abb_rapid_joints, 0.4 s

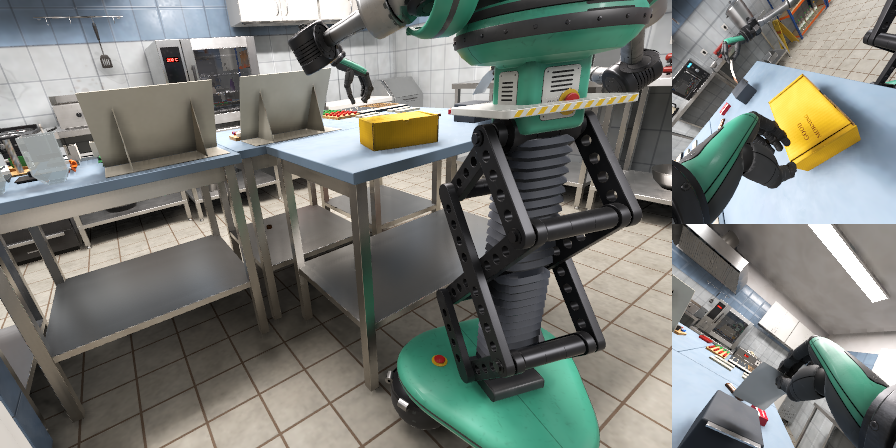R joints 19 37 3 80 117 -27 -80, 642 -377 1051, 81 26 -52, 49 18 85, 0, tips 15 44 123, 20 55 125, 4 54 125, -12 49 120, -28 52 109. L joints 68 42 -55 70 102 -87 -70, 540 210 1016, 0 -1 -100, 3 100 -1, 26, tips 15 -27 124, 21 -67 125, 4 -67 125, -13 -68 122, -28 -70 109. Torso joints 328. Base. Camera -669 563 1117, 90 -17 -40, -23 -97 -9
T_ROB_R: MoveAbsJ [18.5,36.7,2.9,80.4,117.3,-26.7,-80.4], vmax, fine, tool0;
T_ROB_R: g_MoveTo 0.0;
T_ROB_R: Set_thumb [15.2,43.5,123.2];
T_ROB_R: Set_index [20.3,54.5,125.1];
T_ROB_R: Set_middle [4.2,54.4,125.0];
T_ROB_R: Set_ring [-11.9,48.5,120.5];
T_ROB_R: Set_little [-28.1,52.5,109.1];
T_ROB_L: MoveAbsJ [67.7,42.3,-54.5,69.9,101.6,-86.6,-69.8], vmax, fine, tool0;
T_ROB_L: g_MoveTo 25.8;
T_ROB_L: Set_thumb [14.9,-26.6,124.2];
T_ROB_L: Set_index [21.0,-67.4,125.4];
T_ROB_L: Set_middle [3.8,-67.5,125.4];
T_ROB_L: Set_ring [-12.5,-68.0,121.6];
T_ROB_L: Set_little [-27.8,-70.4,108.9];
Set_torso [327.9];
Set_base [0.0,0.0,0.0];

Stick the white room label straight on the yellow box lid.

T_ROB_R: MoveAbsJ [10.3,56.2,-19.7,106.7,120.7,12.2,-67.6], vmax, fine, tool0;
T_ROB_R: g_MoveTo 0.1;
T_ROB_R: Set_thumb [16.2,54.0,119.2];
T_ROB_R: Set_index [20.0,48.3,122.9];
T_ROB_R: Set_middle [4.7,51.1,123.9];
T_ROB_R: Set_ring [-11.9,48.5,120.4];
T_ROB_R: Set_little [-28.0,52.4,109.1];
T_ROB_L: MoveAbsJ [67.5,41.4,-54.8,69.6,101.1,-86.0,-69.5], vmax, fine, tool0;
T_ROB_L: g_MoveTo 25.9;
T_ROB_L: Set_thumb [14.6,-26.4,124.2];
T_ROB_L: Set_index [21.0,-67.6,125.4];
T_ROB_L: Set_middle [3.8,-67.7,125.5];
T_ROB_L: Set_ring [-12.5,-68.1,121.6];
T_ROB_L: Set_little [-27.7,-70.5,108.9];
Set_base [0.0,-0.1,0.0];
